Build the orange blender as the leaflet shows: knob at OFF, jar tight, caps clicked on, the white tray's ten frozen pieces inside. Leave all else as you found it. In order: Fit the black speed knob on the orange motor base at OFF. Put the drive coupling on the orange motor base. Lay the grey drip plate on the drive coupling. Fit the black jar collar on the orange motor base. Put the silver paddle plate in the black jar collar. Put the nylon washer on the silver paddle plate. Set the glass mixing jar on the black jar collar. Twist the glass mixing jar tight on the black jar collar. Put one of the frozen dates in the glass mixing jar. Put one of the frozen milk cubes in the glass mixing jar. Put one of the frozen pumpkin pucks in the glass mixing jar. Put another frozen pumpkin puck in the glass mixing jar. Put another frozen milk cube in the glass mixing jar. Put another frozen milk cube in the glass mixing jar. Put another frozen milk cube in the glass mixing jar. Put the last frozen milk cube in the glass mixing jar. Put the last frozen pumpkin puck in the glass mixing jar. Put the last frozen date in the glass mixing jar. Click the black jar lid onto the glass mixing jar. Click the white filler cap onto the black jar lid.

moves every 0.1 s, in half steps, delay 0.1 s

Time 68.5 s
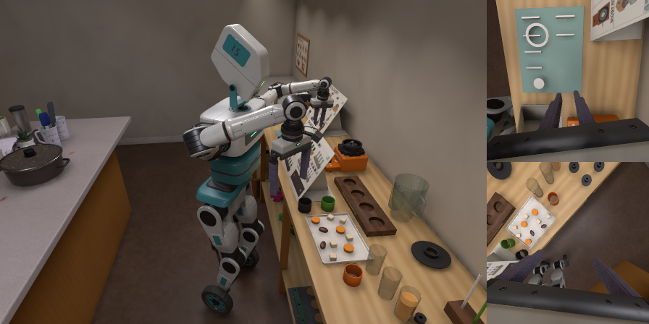C530 R530639454500600500422500438128e459598458 L605687676494600502597506522030e543640703

L442524582503460503500e428502521
L441524584505458504500e425488518
L440524584505458504500e426474514
Re497498501 L442524582503460503500e428460508
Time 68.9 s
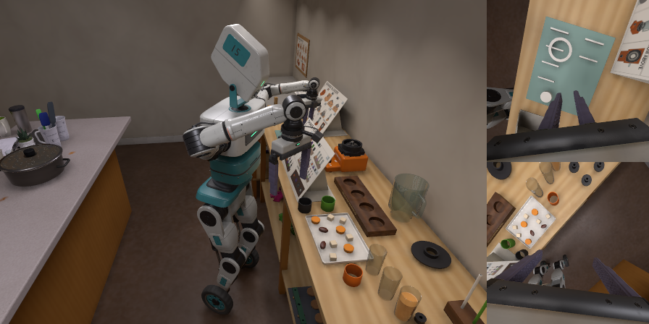C530 R530639455500600500422500438128e459598458 L592693694491600502586507551030e526642708

L442524582503460503500e434456504
L443522580504460501500e441468500
L445524579504460501500e450484499
L457530562504468501500e469496498
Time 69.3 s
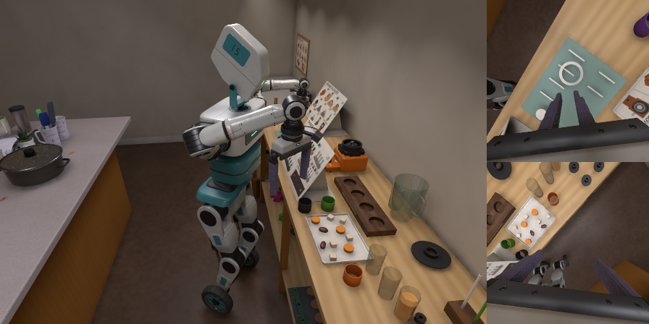C530 R530639454500600500422500438128e459598458 L580697710489599501569507572030e511634709

L477538533504484501500e485504500
L493532510
L499516502500500500500
L498504499
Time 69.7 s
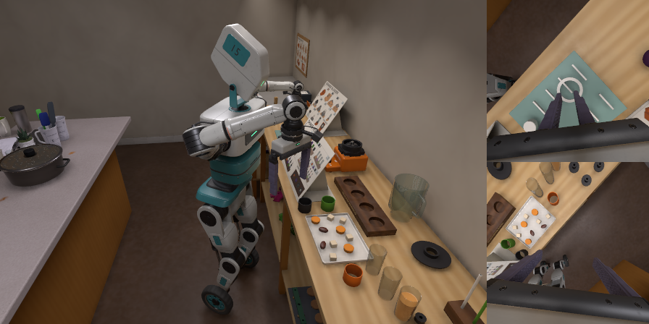C530 R530639455500600500422500438128e459597458 L573705721488599501554505584030e507634709

hold
hold
hold
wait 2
L502516501
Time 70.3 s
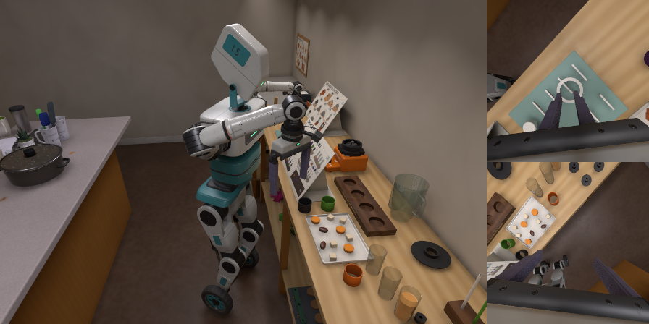C530 R530639454500600500422500438128e459598458 L572705721488599501554506584030e506634709

L504534501499500502500
L504552501
L502562501498500499500
L500554500e504514501
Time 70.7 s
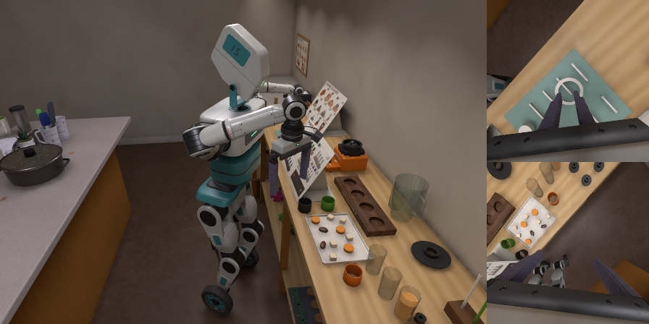C530 R530639454500600500422500438128e459598458 L573710721487599501554506584030e508634709

L500538500e504516501
L502524501e506504500
L499516502500500500526e502502501
L500508500
